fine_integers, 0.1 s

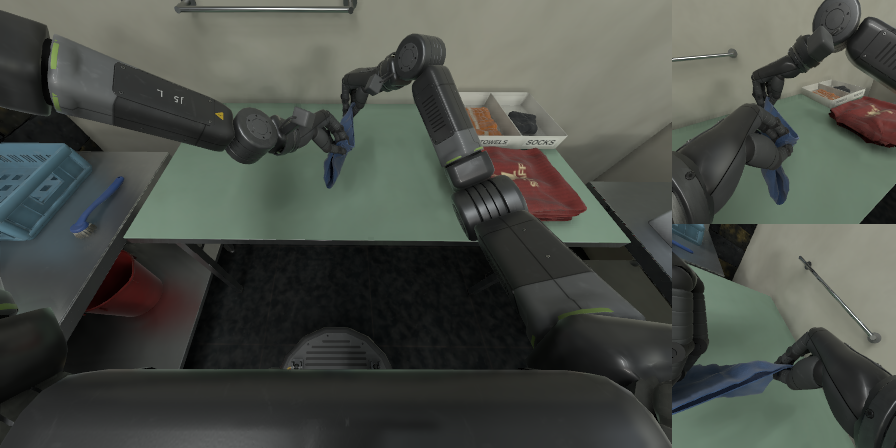R 667 -34 235, 19 19 -96, 66 70 27, 0, tips 17 38 126, 23 51 126, 9 51 127, -13 47 121, -28 49 110. L 520 -14 234, 10 -64 -76, -93 20 -30, 0, tips 16 -42 123, 22 -56 125, 5 -52 125, -13 -49 122, -27 -51 110. Base. Head 0 54. Camera 85 0 574, 55 0 -84, 0 -100 0
66658,-3431,23496,11107,27990,3774,0,1658,3829,12570,2336,5083,12585,856,5073,12742,-1251,4685,12134,-2798,4852,10964,51977,-1435,23435,15767,-21739,8830,0,1596,-4191,12260,2209,-5610,12521,482,-5182,12475,-1254,-4875,12176,-2705,-5076,10962,0,0,0,14,9480

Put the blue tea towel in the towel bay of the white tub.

67171,-2890,23563,10372,28338,3807,0,1914,7269,10900,1885,3314,11811,538,3845,12087,-1250,4715,12116,-2771,4922,10958,52404,-1979,23523,16361,-21487,8834,0,1852,-6535,11132,2001,-3989,11811,500,-4458,12115,-1255,-4869,12177,-2712,-5070,10962,9,8,1,-8,9481
